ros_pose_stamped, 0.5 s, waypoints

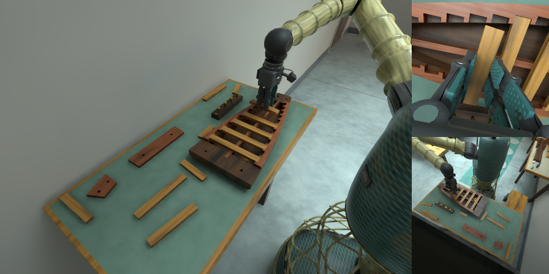R 485 -307 102, 1 1 -100, 42 91 1, 23. Base. Camera 492 467 587, 22 -71 -67, -96 -29 0
pose: {position: {x: 0.4853, y: -0.3073, z: 0.1017}, orientation: {x: 0.216, y: 0.976, z: 0.004, w: 0.002}}
gripper: {position: 0.0233}
base: {forward: 0.0000, left: 0.0000, turn_left: 0.000}

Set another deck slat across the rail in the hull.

pose: {position: {x: 0.4701, y: -0.3208, z: 0.0836}, orientation: {x: 0.177, y: 0.984, z: 0.001, w: -0.001}}
gripper: {position: 0.0013}
base: {forward: 0.0001, left: 0.0000, turn_left: 0.000}
